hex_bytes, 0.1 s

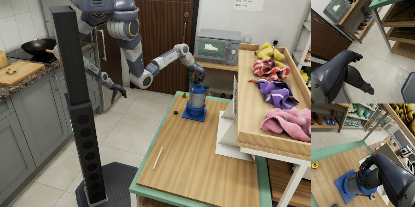R 257 625 1265, 0 100 -1, 98 0 19, 26, tips 15 26 124, 24 68 126, 6 68 126, -10 41 57, -22 41 52. L -252 857 1421, 0 100 0, -72 0 -70, 96, tips 15 12 123, 21 -106 124, 4 -106 125, -13 -107 122, -28 -104 102. Base. Camera 1655, 1 53 85, 100 -2 0

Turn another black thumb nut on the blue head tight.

8097FD8058037F5557B828008008008008008008008008008008008008008008008037FD800800800800000800800800800800800800800800800800800800800800800800800
